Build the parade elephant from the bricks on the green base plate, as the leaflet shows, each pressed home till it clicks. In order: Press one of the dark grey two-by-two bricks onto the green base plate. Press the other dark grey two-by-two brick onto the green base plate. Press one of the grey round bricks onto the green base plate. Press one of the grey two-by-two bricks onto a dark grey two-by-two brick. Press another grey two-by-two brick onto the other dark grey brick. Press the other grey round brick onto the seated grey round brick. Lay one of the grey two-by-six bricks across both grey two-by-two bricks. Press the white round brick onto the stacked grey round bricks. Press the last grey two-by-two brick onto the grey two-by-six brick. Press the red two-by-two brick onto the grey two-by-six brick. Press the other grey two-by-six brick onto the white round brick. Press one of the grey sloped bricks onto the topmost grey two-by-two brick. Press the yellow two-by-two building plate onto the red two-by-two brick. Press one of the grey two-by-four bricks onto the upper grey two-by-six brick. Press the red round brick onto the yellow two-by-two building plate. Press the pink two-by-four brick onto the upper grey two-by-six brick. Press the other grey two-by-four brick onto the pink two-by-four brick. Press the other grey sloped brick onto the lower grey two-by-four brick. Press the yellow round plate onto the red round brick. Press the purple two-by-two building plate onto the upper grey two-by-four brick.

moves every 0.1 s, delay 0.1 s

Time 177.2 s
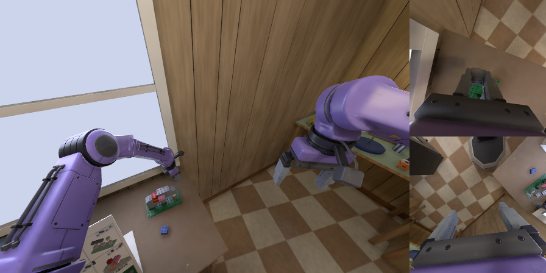C538 R560580303500600500401500512094e619538244 L458669368517598514559501419030e429552309

L491476455498517500500
L493496468499512500500
L496507482499507500500
hold
hold
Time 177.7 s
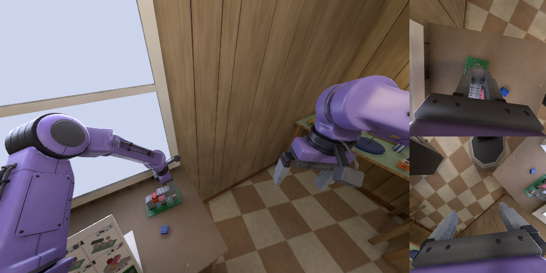C538 R560580303500600500401500512094e619538244 L455664356519598510545500411030e423544303

hold
hold
hold
hold
L500505500
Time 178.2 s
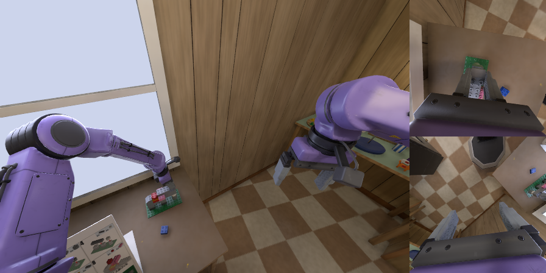C538 R560580303500600500401500512094e619538244 L455664355519598510545500411030e423545304

L500509500
L499514499
L498514499
L498512499
L499509500
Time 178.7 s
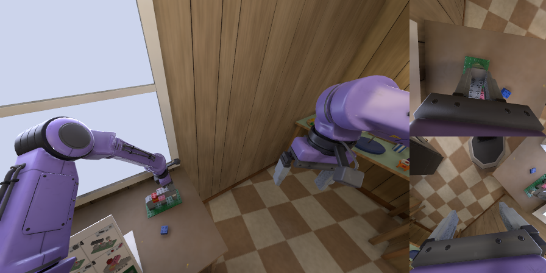C538 R560580303500600500401500512094e619538244 L455669355519598509545500411030e423548305

L500507500
L500506499e499505502
L500505499e499505502
L500507500e499505502
L500509500e501506503
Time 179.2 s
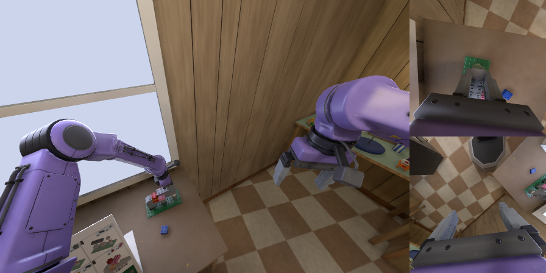C538 R560580303500600500401500512094e619538245 L455671356519598510545501411030e423549306

L500509500499500501500e501506503
L500508499e501506503
Le500505502
hold
hold
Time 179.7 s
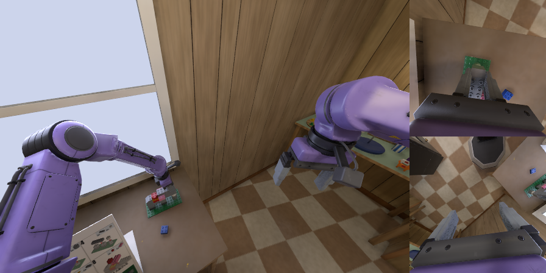C538 R560580303500600500401500512094e619538245 L455671356518598510545501411030e423550307

hold
hold
L500504500
L500501500
hold
L500501499500500500517
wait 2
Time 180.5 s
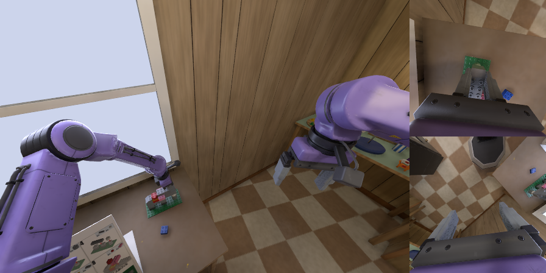C538 R560579303500600500401500512094e619538244 L455671355518598510545501411046e423549306

hold
L500497500
L499483500
L495468499500502500500
L477463494499508501500
L457470488499516502500
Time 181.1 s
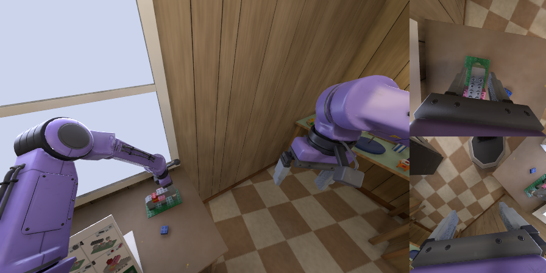C538 R560580303500600500401500512094e619538244 L454665355518598510544501410047e420544302

L439488482498525504500
L430505480498532504495e446511479
L426517476498538505500e447519480
L426522474499541506500e450522478
L428522469500544507500e455520476
